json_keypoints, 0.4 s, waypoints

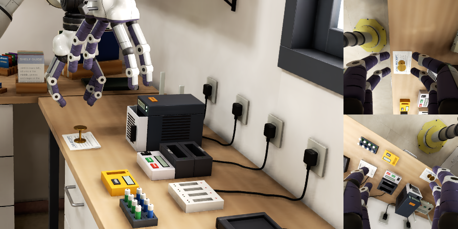R 646 -234 317, 0 0 -100, -72 69 0, 202, tips 29 -117 235, 29 116 235, -29 116 235, -29 -116 235. L 530 114 138, 1 -1 -100, 96 27 1, 71, tips 29 48 235, 29 -48 234, -29 -48 235, -29 48 235. Camera 652 -1809 689, 11 95 -30, 99 -9 7
{"right": {"points": [645.6, -234.1, 436.6, 725.8, -310.5, 316.4, 565.4, -157.4, 316.7], "thumb": [29.5, -116.6, 234.6], "index": [29.5, 116.4, 234.7], "middle": [-29.5, 116.4, 234.7], "ring": [-29.5, -116.4, 234.7]}, "left": {"points": [529.1, 114.7, 257.6, 573.9, 126.0, 137.9, 486.6, 102.0, 137.3], "thumb": [29.5, 48.3, 234.8], "index": [29.5, -47.8, 234.2], "middle": [-29.5, -48.0, 234.6], "ring": [-29.5, 48.3, 234.6]}}

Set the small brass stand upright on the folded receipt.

{"right": {"points": [645.3, -234.1, 436.7, 725.4, -310.7, 316.7, 565.1, -157.6, 316.8], "index": [29.5, 116.3, 234.7], "middle": [-29.5, 116.3, 234.7], "ring": [-29.5, -116.3, 234.7]}, "left": {"points": [504.6, 164.8, 296.1, 548.5, 177.1, 176.2, 461.2, 153.1, 176.0], "thumb": [29.5, 47.9, 234.7], "index": [29.5, -48.0, 234.2], "middle": [-29.5, -47.9, 234.7], "ring": [-29.5, 47.7, 234.3]}}
